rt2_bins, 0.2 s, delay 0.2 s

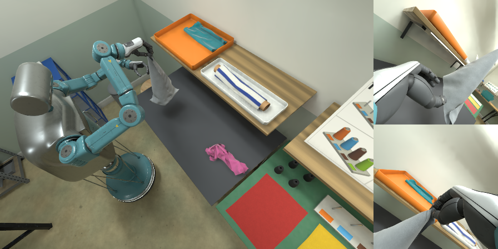R 590 -62 527, 47 -2 -88, 88 -5 47, 0, tips 15 49 121, 22 54 125, 5 52 124. L 576 145 271, -18 -97 -14, -98 18 0, 37, tips 15 -21 124, 21 -72 126, 4 -73 125. Base. Camera 367 -798 1073, 21 47 -86, 79 -59 -13

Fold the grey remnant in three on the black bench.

0 128 128 128 128 128 128 255 128 128 128 128 128 128 128 128 128 128 128 128 128 128 128 157 128 128 128 128 128 128 128 128 128 128 128 128
